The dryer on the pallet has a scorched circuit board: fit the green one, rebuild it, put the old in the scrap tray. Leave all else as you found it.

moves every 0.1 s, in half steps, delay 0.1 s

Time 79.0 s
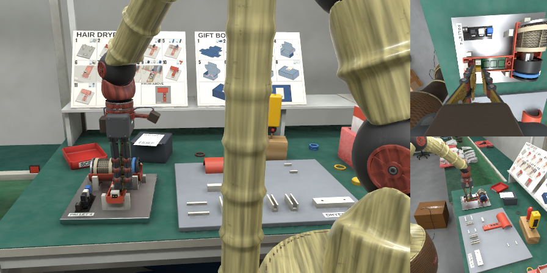C519 R453598452500600499495501600013e511462394

R502500498
hold
hold
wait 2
R502496498500500500510
R502496498500500500507
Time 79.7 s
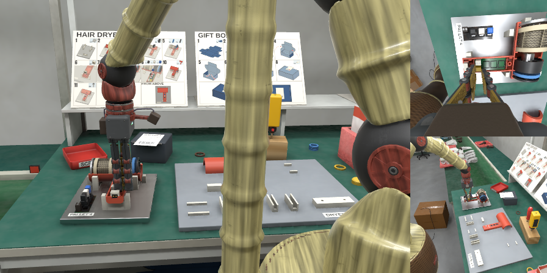C519 R453598452500600499495501600013e511462394

hold
hold
hold
hold
hold
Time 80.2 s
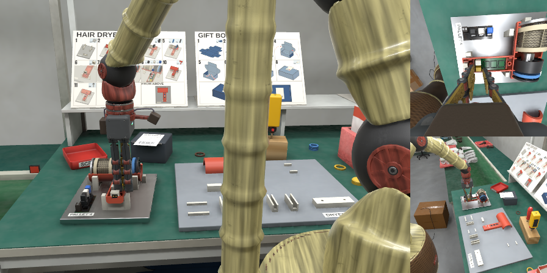C519 R453598452500600499495501600020e511462394

hold
R501480496
R501464496
R496456497
R494460497500500500505
R488470498500506500500
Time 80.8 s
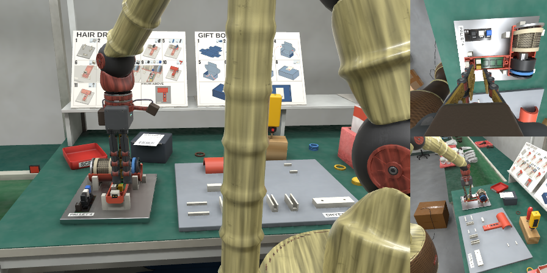C519 R452592451500600500495500600020e513460393

R486484498500514500500
R486492498500524500500
R488494498500532500500
R488494496500536500500
R488494496500538500500
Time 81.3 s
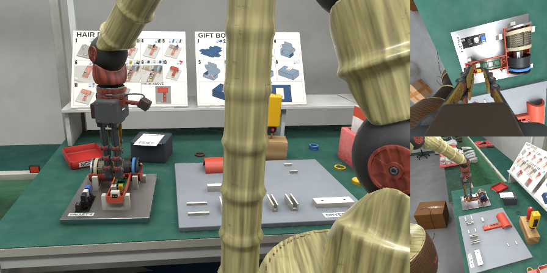C519 R448589452500600499515500599025e511459392

R486496496500538500500
R484496498500538500500
R482498497500538502500
R482498497500538502500
R482500495500538500500
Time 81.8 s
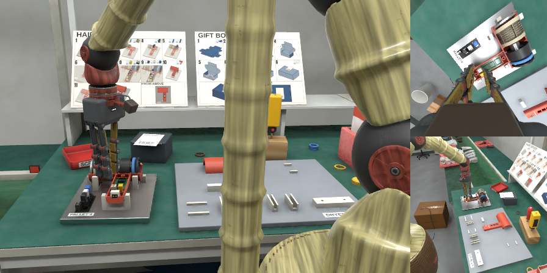C519 R444589451500600499546501589025e509461392

R480498495500538500500
R480498497500538500500
R482498497500538500500
R482500497502538500500
R482500497502538502500
